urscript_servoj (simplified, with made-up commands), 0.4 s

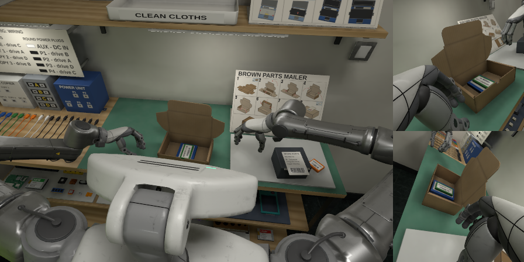R joints 82 73 -85 119 94 -38 -3, 606 -187 967, 1 0 -100, 44 90 0, 78, tips 11 4 134, 25 98 135, 7 98 135, -11 98 131. L joints 76 91 -108 119 -11 5 122, 541 253 952, -4 -45 -89, -89 42 -17, 27, tips 15 -29 134, 25 -72 136, 7 -72 135, -11 -74 132. Torso joints 691. Base. Camera -44 -56 1661, 71 9 -70, 12 -99 0
right: servoj([1.4285, 1.2726, -1.4804, 2.0737, 1.6467, -0.6677, -0.0461])
right: rq_move(63)
right: set_thumb([0.011, 0.004, 0.134])
right: set_index([0.025, 0.098, 0.135])
right: set_middle([0.007, 0.098, 0.135])
right: set_ring([-0.011, 0.098, 0.131])
left: servoj([1.3280, 1.5901, -1.8772, 2.0843, -0.1977, 0.0948, 2.1324])
left: rq_move(188)
left: set_thumb([0.015, -0.029, 0.134])
left: set_index([0.025, -0.072, 0.136])
left: set_middle([0.007, -0.072, 0.135])
left: set_ring([-0.011, -0.074, 0.132])
set_torso([0.691])
set_base([0.000, 0.000, 0.0000])

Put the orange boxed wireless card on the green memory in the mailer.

right: servoj([1.3821, 1.4309, -1.4615, 2.0085, 1.7916, -0.6804, -0.2086])
right: set_index([0.024, 0.097, 0.135])
left: servoj([1.3194, 1.5886, -1.8709, 2.0835, -0.1967, 0.0930, 2.1290])
left: set_middle([0.006, -0.072, 0.135])
set_torso([0.692])
set_base([0.000, 0.000, 0.0001])
